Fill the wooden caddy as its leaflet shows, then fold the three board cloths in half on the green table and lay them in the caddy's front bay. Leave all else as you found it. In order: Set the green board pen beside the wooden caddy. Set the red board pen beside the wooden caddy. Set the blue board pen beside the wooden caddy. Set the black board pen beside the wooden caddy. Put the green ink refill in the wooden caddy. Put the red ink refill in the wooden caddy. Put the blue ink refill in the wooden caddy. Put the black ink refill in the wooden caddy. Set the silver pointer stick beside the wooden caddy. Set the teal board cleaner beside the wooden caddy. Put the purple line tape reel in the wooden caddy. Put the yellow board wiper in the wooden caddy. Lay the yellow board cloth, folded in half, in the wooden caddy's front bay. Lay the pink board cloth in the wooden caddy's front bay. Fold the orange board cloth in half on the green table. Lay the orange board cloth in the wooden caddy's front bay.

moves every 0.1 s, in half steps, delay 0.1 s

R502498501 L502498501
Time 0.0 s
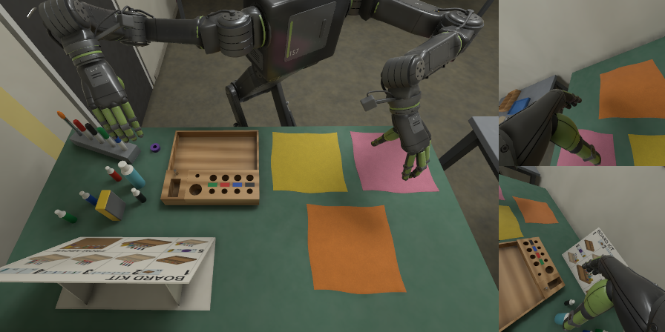C559 R424612356500600500546500411096t515488623i521606624m504606625r487607622l472604602e411605438 L590640340501600500454500589096t515512623i521394624m504394625r487393622l472396602e636599413

B499498496
B496493484
B491487468
B486481454
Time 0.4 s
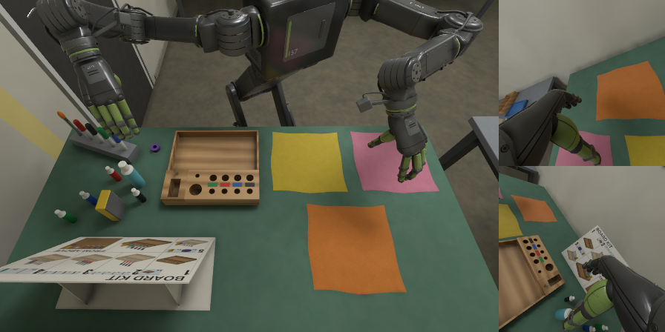C559 R420612359500600500543500410096t515488623i521606624m504606625r487607622l472604602e409604440 L585640338500600500457500590096t515512623i521394624m504394625r487393622l472396602e634599411

B483476443
B481473435
B479472431
B479472431
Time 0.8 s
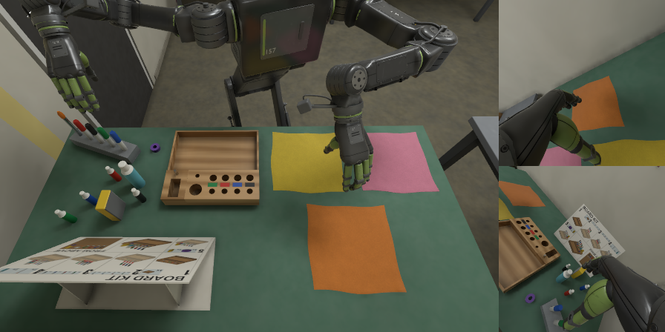C559 R389613384500600500526500403096t515488623i521606624m504606625r487607622l472604602e396605463 L548639333501600500474500597096t515512623i521394624m504394625r487393622l472396602e613599397

B481473435
B483476442
B486481452
B490486465
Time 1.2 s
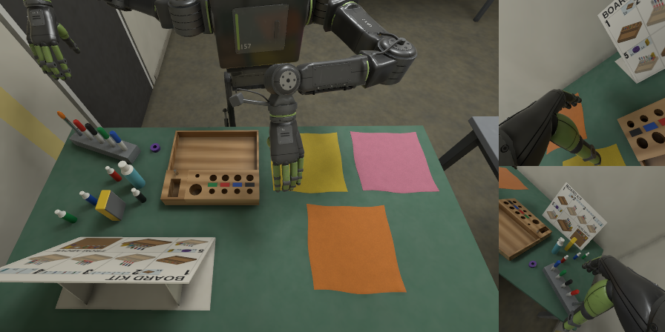C559 R364613415500600500507500400096t515488623i521606624m504606625r487607622l472604602e385605493 L510639335501600500493500600096t515512623i521394624m504394625r487393622l472396602e585599385

B495492481
hold
hold
hold
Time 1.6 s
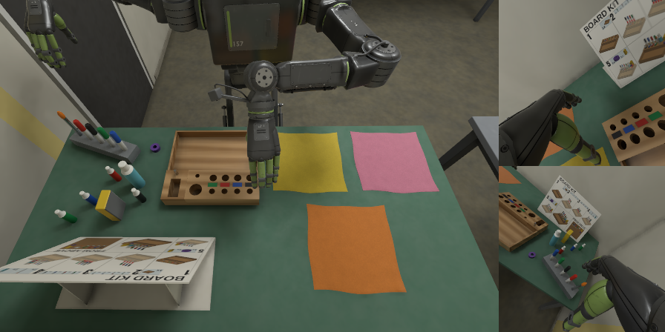C559 R360612423500600500502500400096t515488623i521606624m504606625r487607622l472604602e383605504 L502639336501600500497500600096t515512623i521394624m504394625r487393622l472396602e576599382

hold
hold
hold
hold
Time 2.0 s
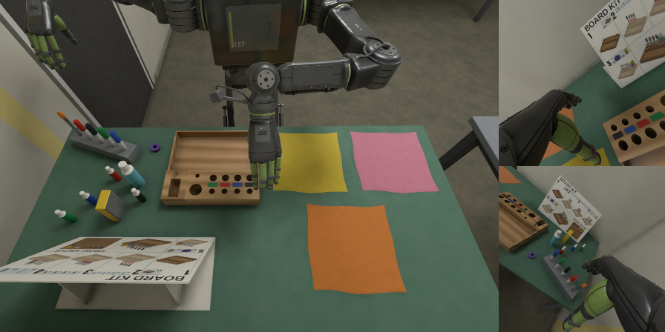C559 R359612423500600500502500400096t515488623i521606624m504606625r487607622l472604602e383605503 L501640336501600500498500600096t515512623i521394624m504394625r487393622l472396602e575599382

hold
hold
Rr500499500
Ri501500500m501500500r500482501l500495503
